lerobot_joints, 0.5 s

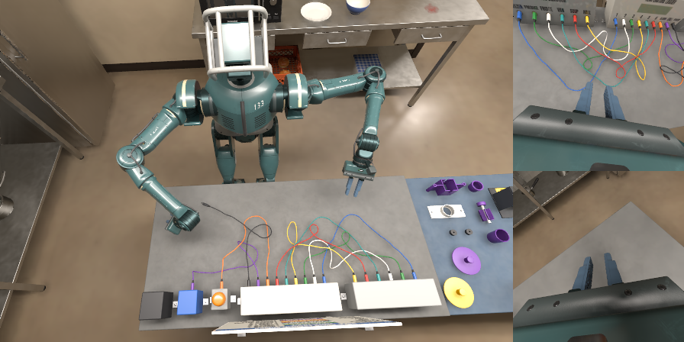R joints 95 38 -115 88 -96 107 165, 446 -336 86, -29 -58 -76, -89 45 0, 22. L joints 77 104 -80 124 -91 45 4, 415 410 183, 62 -20 -76, -29 -96 1, 22. Torso joints 369. Base. Camera 785 32 1159, -45 0 -89, 6 100 -2
{"right_j1.pos": 94.6, "right_j2.pos": 38.4, "right_j3.pos": -115.2, "right_j4.pos": 87.6, "right_j5.pos": -95.7, "right_j6.pos": 107.1, "right_j7.pos": 165.0, "right_grip.pos": 20, "left_j1.pos": 76.6, "left_j2.pos": 104.0, "left_j3.pos": -79.8, "left_j4.pos": 123.6, "left_j5.pos": -91.0, "left_j6.pos": 45.0, "left_j7.pos": 4.2, "left_grip.pos": 20, "t1.pos": 369.1, "forward.pos": 0.0, "left.pos": 0.0, "turn_left.pos": 0.0}

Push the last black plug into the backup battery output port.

{"right_j1.pos": 94.6, "right_j2.pos": 38.4, "right_j3.pos": -115.2, "right_j4.pos": 87.5, "right_j5.pos": -95.7, "right_j6.pos": 107.0, "right_j7.pos": 165.0, "right_grip.pos": 20, "left_j1.pos": 76.6, "left_j2.pos": 104.0, "left_j3.pos": -79.8, "left_j4.pos": 123.6, "left_j5.pos": -91.0, "left_j6.pos": 45.0, "left_j7.pos": 4.2, "left_grip.pos": 21, "t1.pos": 369.1, "forward.pos": -25.6, "left.pos": 81.6, "turn_left.pos": 0.0}
